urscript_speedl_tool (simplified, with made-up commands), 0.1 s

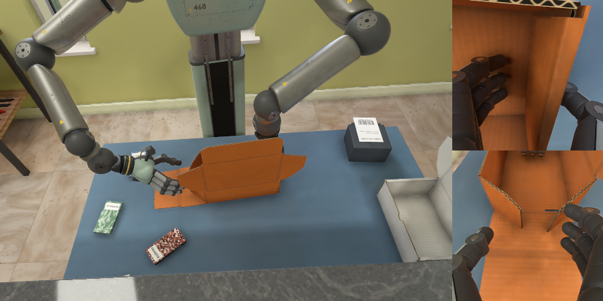R -199 795 570, 85 51 13, 20 -9 -98, 84, tips 0 -52 145, 23 50 147, 0 50 147, -23 50 147. L 100 834 603, 9 100 2, 99 -10 13, 50, tips 0 35 145, 23 -33 147, 0 -33 147, -23 -32 147. Base. Camera 858, -4 77 64, 100 6 0

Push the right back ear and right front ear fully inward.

right: speedl(in_tool([0.055, 0.014, 0.149, -0.04, -0.04, -0.04]), a=5)
right: rq_move(84)
right: set_thumb([0.000, 0.000, 0.000])
right: set_index([0.000, 0.000, 0.000])
right: set_middle([0.000, 0.000, 0.000])
right: set_ring([0.000, 0.000, 0.000])
left: speedl(in_tool([0.000, 0.000, 0.000, 0.00, 0.00, 0.00]), a=5)
left: rq_move(138)
left: set_thumb([0.000, 0.000, 0.000])
left: set_index([0.000, 0.000, 0.000])
left: set_middle([0.000, 0.000, 0.000])
left: set_ring([0.000, 0.000, 0.000])
set_base([0.000, 0.000, 0.00])
